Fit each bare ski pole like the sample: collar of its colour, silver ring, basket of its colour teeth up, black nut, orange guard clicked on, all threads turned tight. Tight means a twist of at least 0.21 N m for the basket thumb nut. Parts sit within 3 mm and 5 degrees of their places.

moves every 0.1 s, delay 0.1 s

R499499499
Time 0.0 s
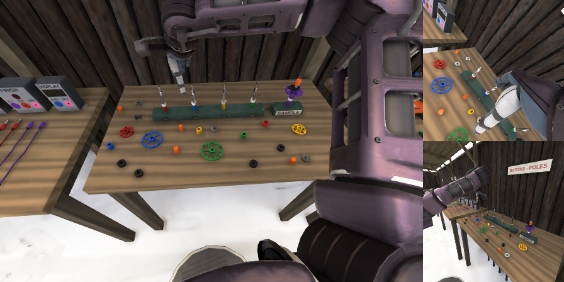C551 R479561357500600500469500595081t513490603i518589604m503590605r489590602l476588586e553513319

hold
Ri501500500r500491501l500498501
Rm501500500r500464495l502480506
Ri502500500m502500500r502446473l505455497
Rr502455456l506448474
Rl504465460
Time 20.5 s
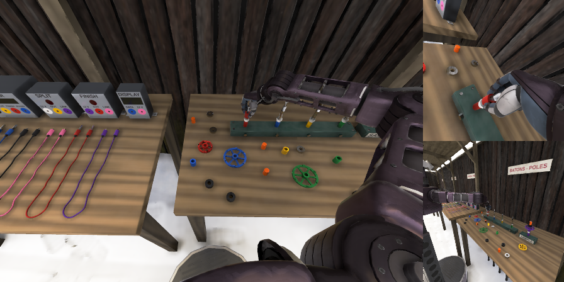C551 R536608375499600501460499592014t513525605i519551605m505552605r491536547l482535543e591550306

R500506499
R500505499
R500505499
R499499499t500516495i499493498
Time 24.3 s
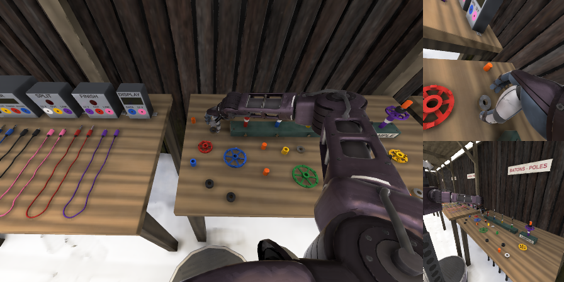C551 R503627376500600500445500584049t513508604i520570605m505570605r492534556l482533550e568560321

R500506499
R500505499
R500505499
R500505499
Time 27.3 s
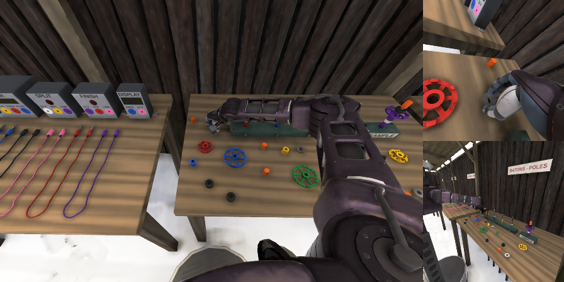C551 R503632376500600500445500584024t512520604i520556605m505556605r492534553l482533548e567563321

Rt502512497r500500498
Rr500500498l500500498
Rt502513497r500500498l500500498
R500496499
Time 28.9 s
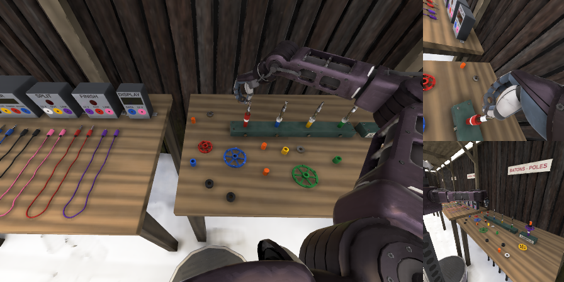C551 R530589375500600501445499583024t513520604i520556606m505555605r491535547l482535543e589545308

R516500499499500500500
R507507499
R502506499
hold
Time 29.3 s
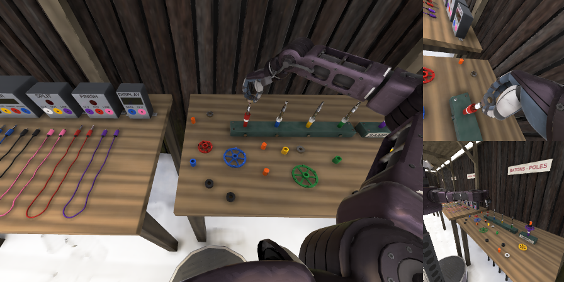C551 R536589375500600500445500583024t513519604i520556606m505555605r491536547l482535543e592545305

R499500499
hold
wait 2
R499501500
R499503501
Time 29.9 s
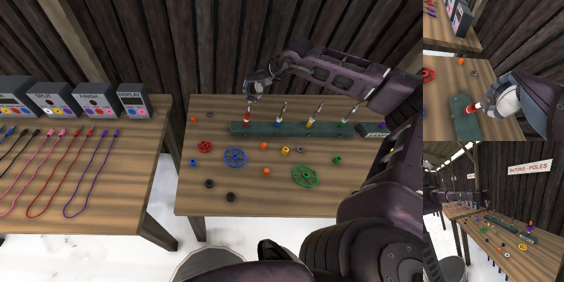C551 R536589375500600500445500583024t513519604i520556606m505555605r491536547l482535543e592545305

R499505500
R499506499
R499505499
R499505499
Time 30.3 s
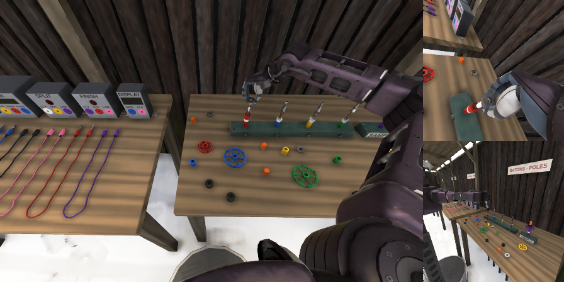C551 R536592375500600500445500583024t513519604i520556606m505555605r491536547l482535543e592546305

R499506499
R499506499
R499505499
R499505499
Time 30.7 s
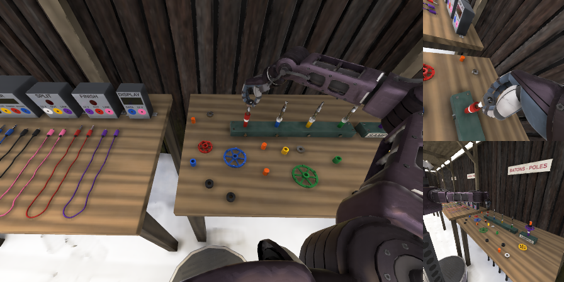C551 R536594375500600500445500583024t513519604i520556606m505555605r491536547l482535543e592546305

R499505499
R500506499
R500506499
R499505499
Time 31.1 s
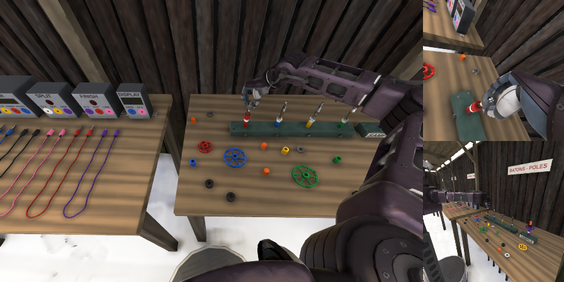C551 R536597375500600500445500583024t513519604i520556606m505555605r491536547l482535543e592547305

R499505499
R499505499
R499505499
R499505499
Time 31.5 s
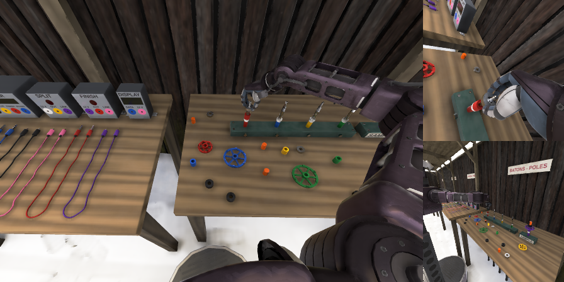C551 R536599375500600500445500583024t513519604i520556606m505555605r491536547l482535543e592548305

R499506499
R499506499e500498501
R499505499
R499505499
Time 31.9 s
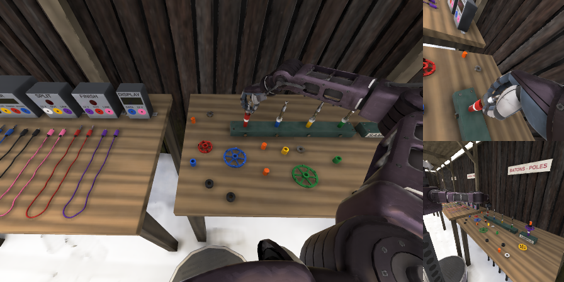C551 R536602375500600500445500583024t513519604i520556606m504555605r491536547l482535543e591548305

R499505499
R499506499t501513497i498491497m501496499
R499505499
R499505499
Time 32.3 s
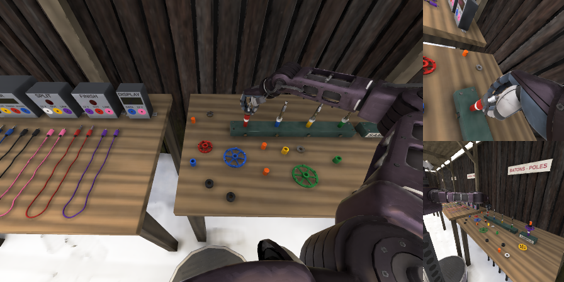C551 R536604375500600500445500583024t513519604i520556605m505556605r491536547l482535543e591548306

R499505499
R500506499
R500506499
R499506499
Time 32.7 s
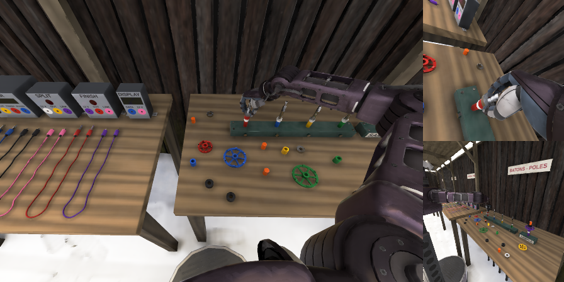C551 R536606375500600500445500583024t512519604i520556605m505556605r491536547l482535543e591549306

R499499499t502515496m500495498
Rt502516496m500494498
Rt503516496
hold
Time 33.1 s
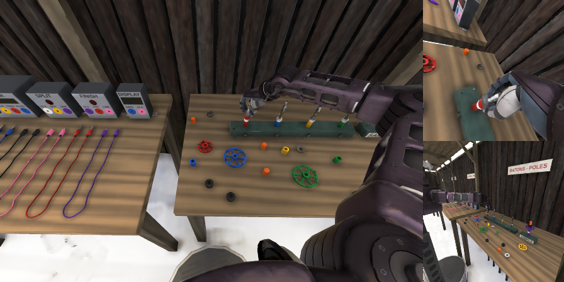C551 R536606375500600500445500583024t512519604i520556605m505556605r491536547l482535543e591549306

R499499499
hold
Rt502514497i499492498m500495498
Rt501506499i500497499m500498499
R499498499t500499500i500501500m500501500
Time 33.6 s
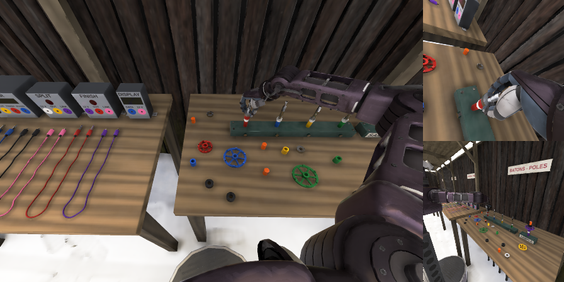C551 R536606376500600500445500583024t513519604i520556605m506555605r491536547l482535543e591549306

R498492498500497500500t500497500i500503500m500503500
R497485498501494500500t500496500i500505500m500505500
R491481494501493500500t500493500i500509500m500510500r500500502l500500501
R483481490500493500500t500495500r500499503l500498504
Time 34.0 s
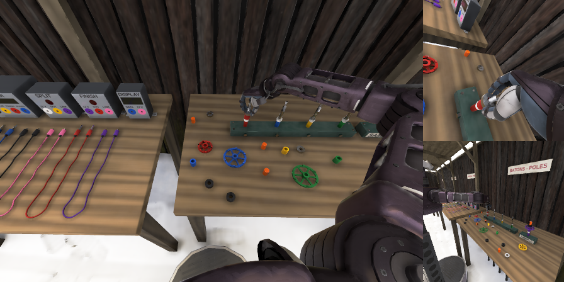C551 R536603375500600500442500581030t513516604i520558605m506558605r491536547l482535543e591548306

R472490484500492500500t500498500m500505500r500498506l500499503
R463503480500492500500
R459515477500492500500r500500503l501499503
R458522477499492500500r500500502
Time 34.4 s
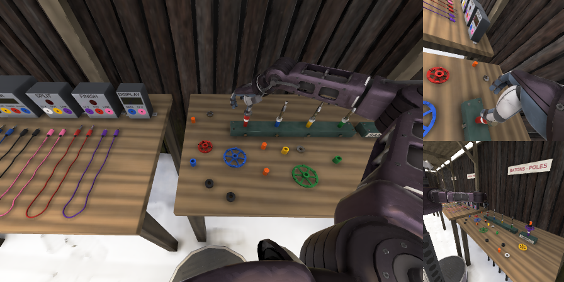C551 R525600370500600501433499574042t512512604i520566605m506566605r491534552l481534546e589548307

R459526478500492500500
R461529478500493500500r500500502l500500502e481511514
R465529479500495500500e481511513
R468528481
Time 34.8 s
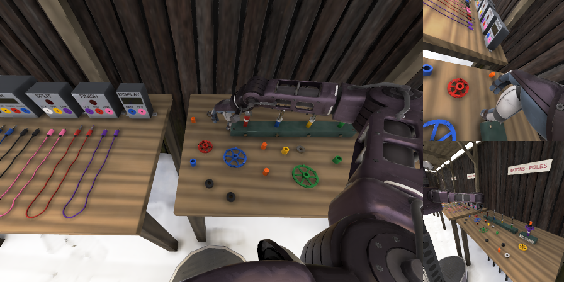C551 R511609362500600500426500567041t512512604i520566605m506566605r491534554l482532549e583552313

R473525485
R479522488
R485517491
R490513493
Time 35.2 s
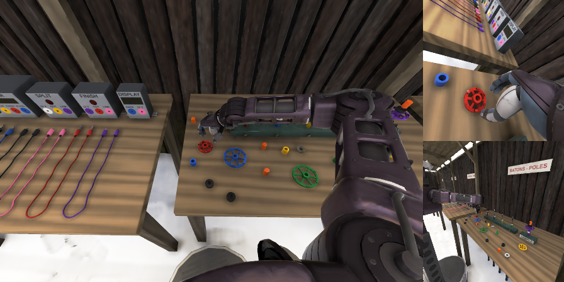C551 R499620356500600500424500565041t512512604i520566605m506566605r491534555l482533550e576557317

R494507496
R498503498
hold
hold
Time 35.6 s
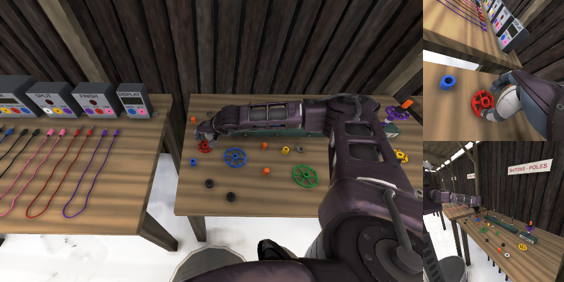C551 R495625354500600500424500565041t512512604i520566605m506566605r491534555l482533550e573560318

Rt500504500i500497500m500497500
Rt500505500i500495500m500495500
R500506500500499500500t500505500
R500513500t500505500i500495500m500495500
R500515500500499500500t500503500i500499500m500499500
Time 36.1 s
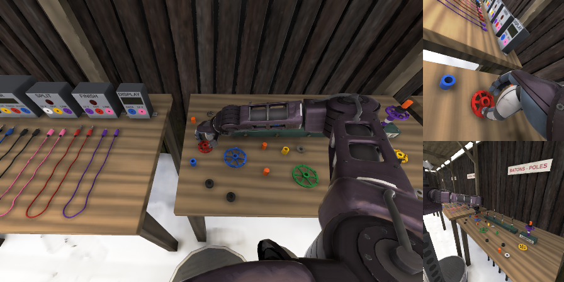C551 R495625354500600500424500565033t513516605i520562605m506562605r491534555l482533550e573560318

R500512499t501508498i500496499m500496499r500500499l501500499
R500506499t500502500i500499500m500498500r501500500l501500500
Rt500508498i499495499m500495499r500500499l501500499
Rt501512497i499493499m499493498r500500497l500500498
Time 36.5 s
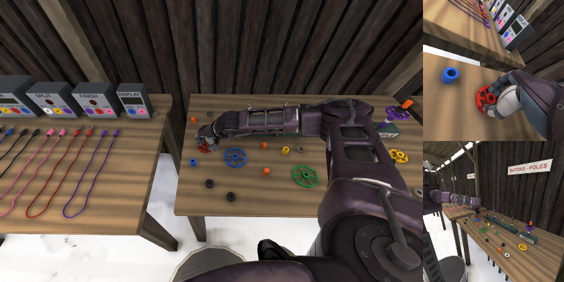C551 R495630354500600500423500564024t513522604i520559605m506559605r491534555l482533549e573563318

Rt501513497l501500498
R499500499t500494502i501503501m500503501r500500501l500500501
Rt500497501i500501500m500502501
Rt500505499i500497500m500498500r500500501l500500501
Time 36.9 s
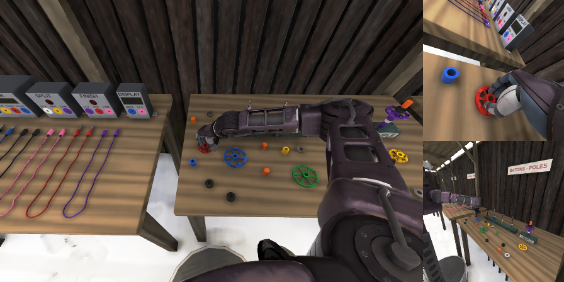C551 R495631354500600500423500564017t513526603i520556605m505555604r492534553l482533548e573563318

Rt501515495i499492498m500493498r500500498l500500498
Rt501515495l501500498
Rm500494498r500500498l501500498
Rt501514496i499492498m500492498r500500498l501501498
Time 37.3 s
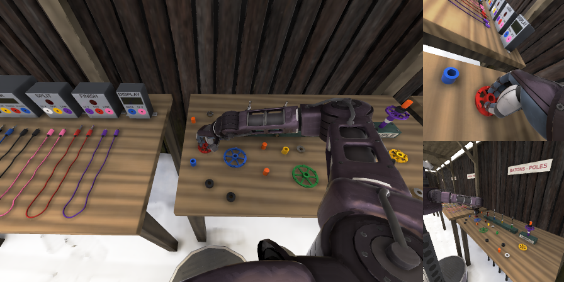C551 R495631354500600500423500564016t513527603i520556605m505555604r492534553l482533548e573563318

Rr500500498
Ri499491498r500500498l500500498
Rt502516495m500492497r500500498l500500498
R500498499
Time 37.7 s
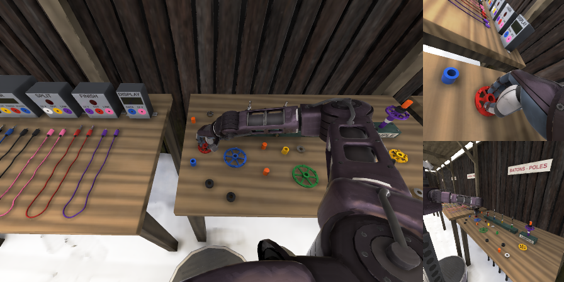C551 R495631354500600500423500564015t513527604i520555605m505554605r492534551l482533545e573563318

R500490499500499500500t502516494r500500498l500501498
R500481500r500501498
R502470501
R506464502500499500500l500501499
